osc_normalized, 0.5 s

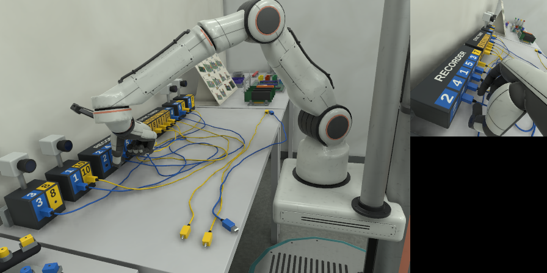R 649 187 40, 37 -8 -93, -1 -100 8, 8, tips 24 45 154, 25 88 156, 8 62 105, -14 57 94, -30 56 85. Base. Camera 86 891 429, 35 -87 -36, -94 -34 -8

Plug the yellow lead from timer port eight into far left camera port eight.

[-0.374, 0.176, 0.192, 0.026, 0.025, 0.382, 0.88, 0.000, 0.000, 0.000, 0.000, 0.000, 0.000, 0.000, 0.000, 0.000, 0.000, 0.000, 0.000, 0.000, 0.000, 0.000, 0.000, 0.000, 0.000]
